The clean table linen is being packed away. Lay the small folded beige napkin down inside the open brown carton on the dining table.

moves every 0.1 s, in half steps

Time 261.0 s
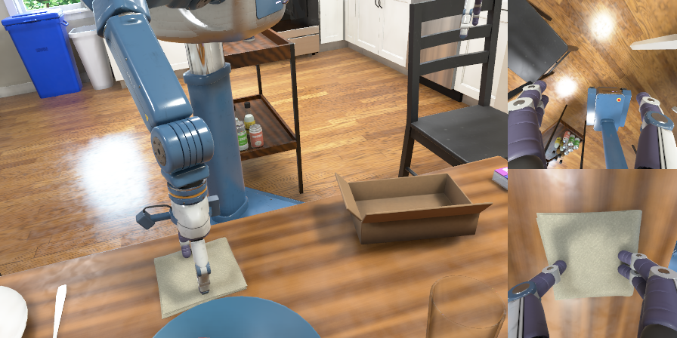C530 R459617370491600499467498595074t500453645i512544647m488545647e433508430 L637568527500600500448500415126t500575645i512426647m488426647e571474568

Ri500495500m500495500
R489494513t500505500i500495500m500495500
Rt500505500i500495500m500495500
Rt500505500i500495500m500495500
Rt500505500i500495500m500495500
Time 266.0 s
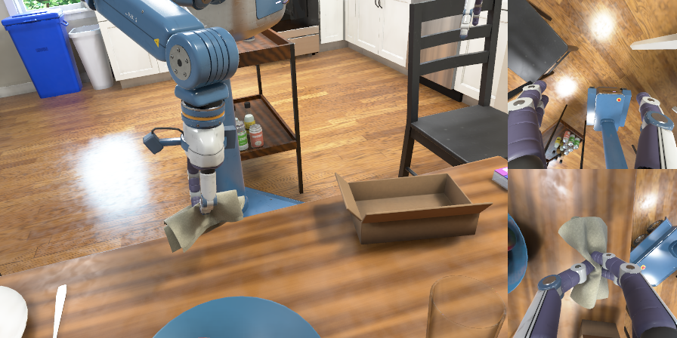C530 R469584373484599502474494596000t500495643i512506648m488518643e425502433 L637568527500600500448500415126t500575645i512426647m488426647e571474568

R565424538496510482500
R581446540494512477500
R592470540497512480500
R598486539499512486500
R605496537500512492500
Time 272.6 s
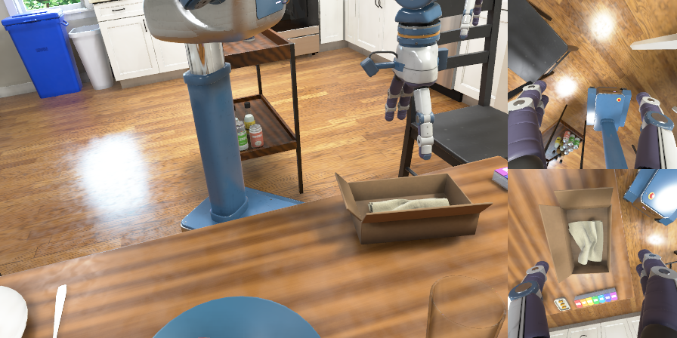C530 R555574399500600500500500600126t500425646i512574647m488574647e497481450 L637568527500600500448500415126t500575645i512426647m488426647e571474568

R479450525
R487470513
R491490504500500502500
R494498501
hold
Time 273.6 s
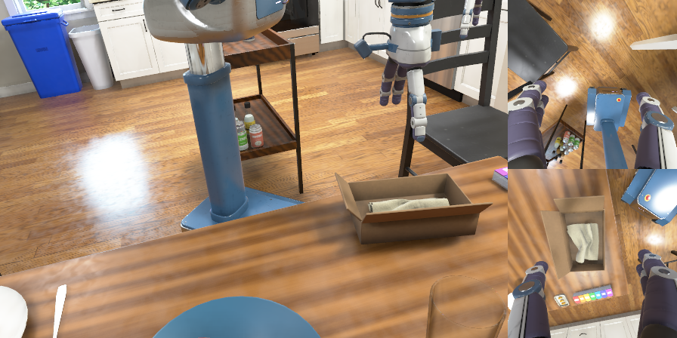C530 R553569402500600500501500600126t500424646i512574647m488574647e493474452 L637568527500600500448500415126t500575645i512426647m488426647e570474568

hold
hold
hold
hold
hold
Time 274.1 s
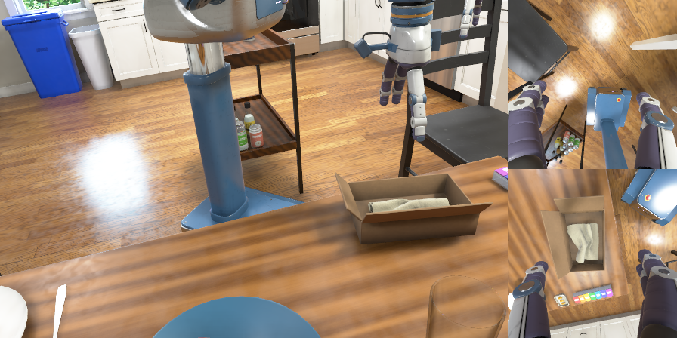C530 R553569402500600500501500600126t500424646i512574647m488574647e493474452 L637568527500600500448500415126t500575645i512426647m488426647e570474568

done
